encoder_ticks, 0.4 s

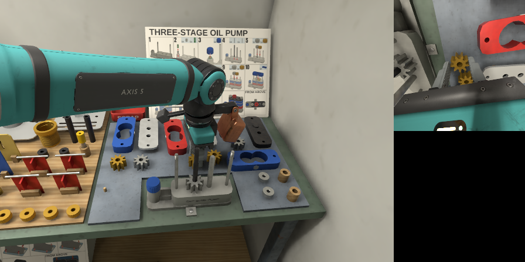R joints 0 5 103 0 72 29, 696 -2 32, 0 0 -100, 48 88 0, 40. Camera 337 -333 512, 57 53 -63, 71 -70 5
2049,2104,3216,2047,2872,2376,40

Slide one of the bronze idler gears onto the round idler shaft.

2079,2107,3121,2047,2963,2347,32
